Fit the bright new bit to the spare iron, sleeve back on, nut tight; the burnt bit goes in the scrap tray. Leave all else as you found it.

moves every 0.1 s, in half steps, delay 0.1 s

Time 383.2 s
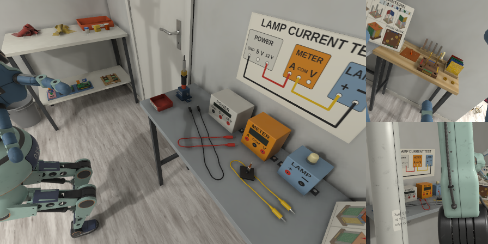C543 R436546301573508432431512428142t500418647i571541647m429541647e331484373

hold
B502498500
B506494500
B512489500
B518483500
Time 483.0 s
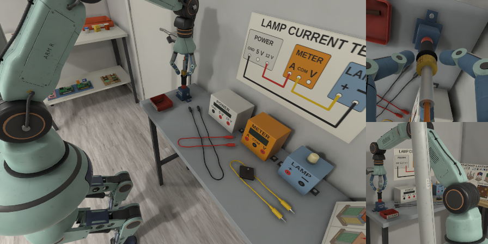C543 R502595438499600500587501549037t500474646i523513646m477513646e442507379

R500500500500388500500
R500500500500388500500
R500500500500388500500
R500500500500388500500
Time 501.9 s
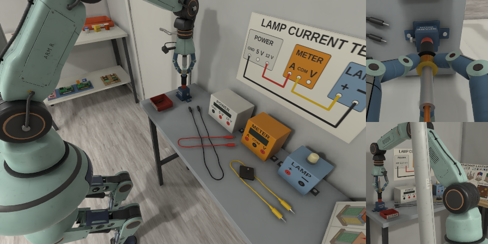C543 R502596438500600500517500599020t500482646i516509645m485509645e442507379

R500500500500600500500
R500500500500600500500
R500498500500602500500
R500498500500602500500
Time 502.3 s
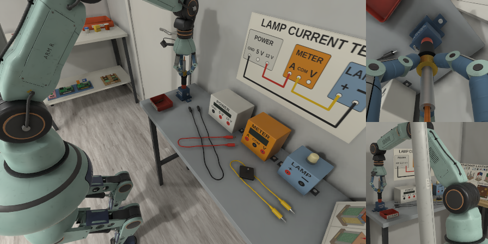C543 R502596438500600500574501568020t500482646i516509645m485509645e442507380

R500498500500602500500
R500498500500600500500
R500498500500600500500
R500498500502602499500
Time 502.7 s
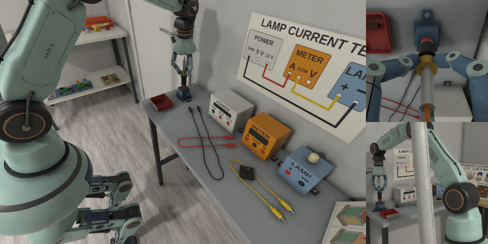C543 R502596438499600499599501490020t500482646i516509645m485509645e442507380

R500500500502594499500
R500498500500580500500
R500498500500554500500
R501500502500524500500
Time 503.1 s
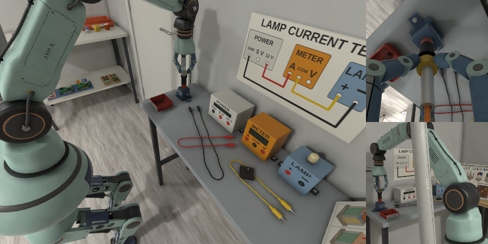C543 R502596438499600500579500439020t500482646i516509645m485509645e442507379

hold
hold
R500498500500518500500t500517492i478489487m521486487
R500498500500534500500t500522488i472486481m527483481
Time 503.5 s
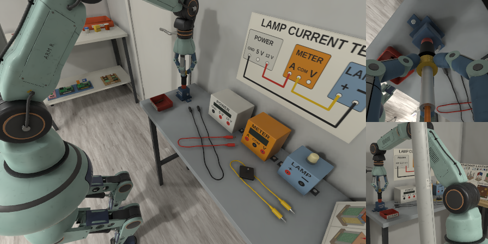C543 R502596438499600500572500431020t500482646i516508645m485510645e442507380

R500498500500540500500t500523487i470486480m527482480
R501498502500542500500i470486479m527481479
R501498502500542500500
R500498500500538500500i470489480m526479479
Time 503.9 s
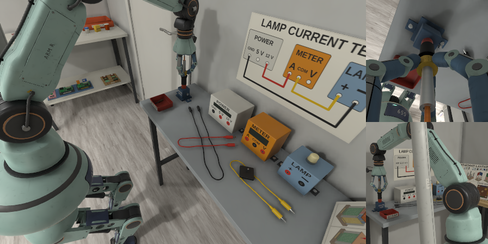C543 R502596438499600500551500414019t500483645i516506645m486512645e442507380

R500498500500524500500i469491480m525477479
R500498500500510500500
hold
hold
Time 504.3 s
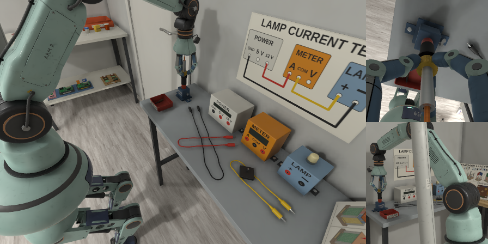C543 R502596438499600500538500408019t500483645i516506645m486512645e442508380

R500498500500514500500t500523486i467490478m526476477
R500498500500528500500t500524485i466490477m526475476
R500498500500534500500
R500498500499534498500m526474476
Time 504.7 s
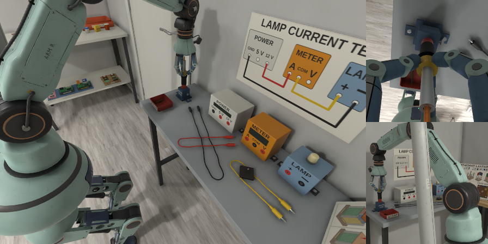C543 R502596438499600500523500403019t500483645i516506645m486512645e442508380

R500498500499534498500i465491477
R500498500500532500500
R500498500500522500500
Ri465492477m525472476
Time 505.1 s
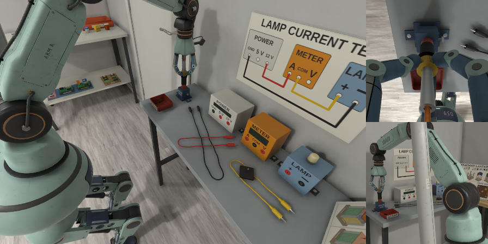C543 R502596438500600500502500400019t500483645i516506645m487513645e442507380

hold
Rt501524486m524471475
Rt500519490i472491483m523478481
Rt500507497i490498496m508492496
Rt500499500i501500500m499500500
Rt500497500i502502500m497501500
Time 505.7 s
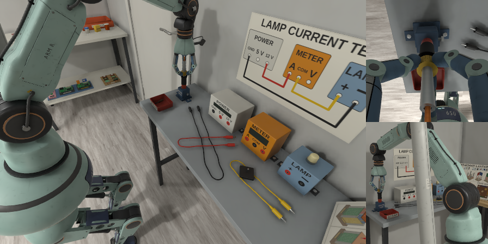C543 R502596438500600500502500400020t500482645i517506645m487513646e442507380

Rt500495500i503503500m495502500
Rt500482500i515511500m482506500
Rt500482501i515512501m481506501
Rt500487501i512509501m486504501
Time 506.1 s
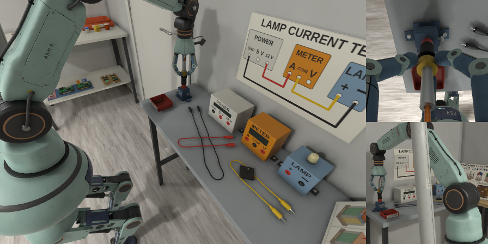C543 R502596438500600499501499400032t500476646i521510646m481516646e442507380

hold
hold
R500496500i500501500
R500476500
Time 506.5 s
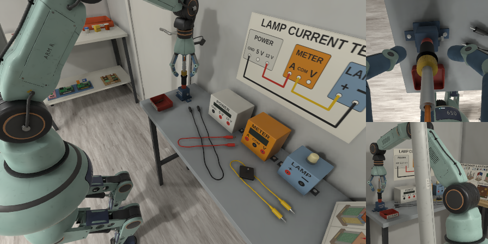C543 R502596438500600499501499400059t500463647i533518647m467519647e442507380

R500452500
R497432499
R497422499
R499416498
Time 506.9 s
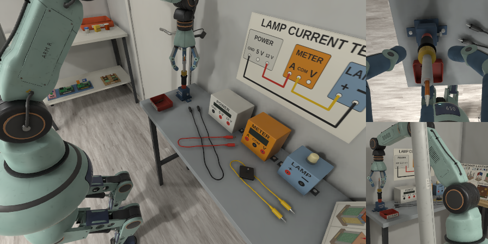C543 R502585438500600500501500400059t500462647i533519647m467519647e440505378

R497418497502500499500
R480436482510500492500
R460454464519500484500
R446468450526500479500
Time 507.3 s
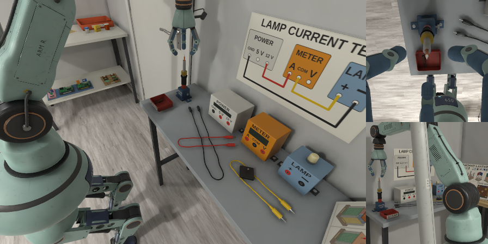C543 R500569435504600505501505400059t500462647i533519647m467519647e431496369

R442478445528498478500
R440488446526498479500
R440494446524500478500
R440498446523500476500
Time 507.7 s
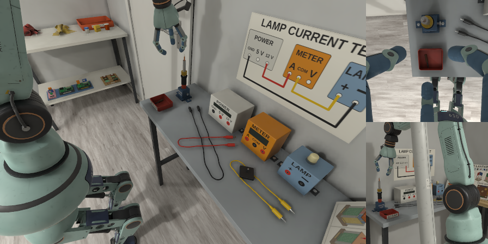C543 R487565425520595525504525403059t500462647i533519647m467519647e410485348

R443500447521500477500
R454500460517500483500
R471500475512500487500
R487502488
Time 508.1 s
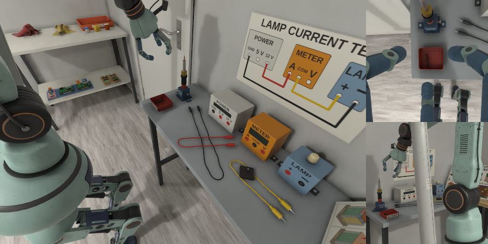C543 R477564415535586538509538408059t500462647i533519647m467519647e394484333

hold
hold
R501500502500500500500
hold
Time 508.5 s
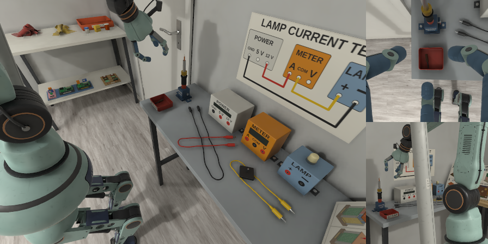C543 R476564414536584539510539408059t500462647i533519647m467519647e393484332

hold
hold
hold
hold
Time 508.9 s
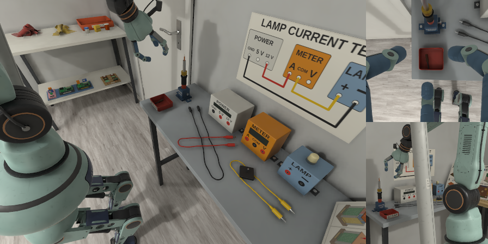C543 R476564414537584540510539408059t500462647i533519647m467519647e393484332

hold
hold
hold
hold
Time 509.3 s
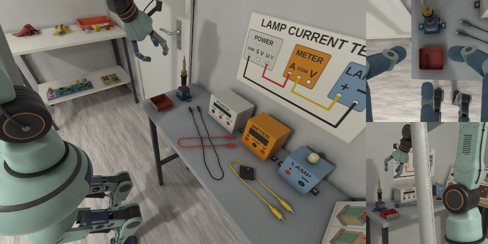C543 R476564414536584540510539408059t500462647i533519647m467519647e393484332

done
